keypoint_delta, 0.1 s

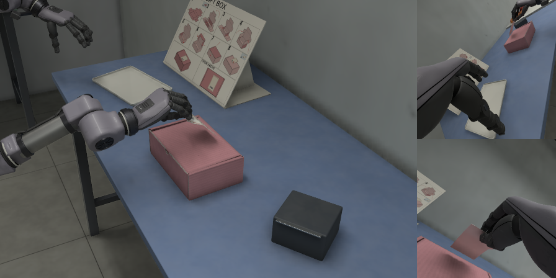R -63 624 1090, 74 53 41, 47 -85 26, 0, tips 15 41 124, 21 53 125, 5 53 125, -11 50 121, -29 50 110. L -442 629 1521, 30 95 -9, -91 31 26, 96, tips 15 11 123, 26 -104 125, 5 -104 126, -16 -104 122, -39 -101 104. Base. Camera 802, 0 54 84, 100 0 0

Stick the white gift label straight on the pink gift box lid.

R501499498500500500500500500t500504498i500496499m500498499r500500500l499501500 L501500498500501500500501500t500500500i500501500m500501500r500500500 B500498500
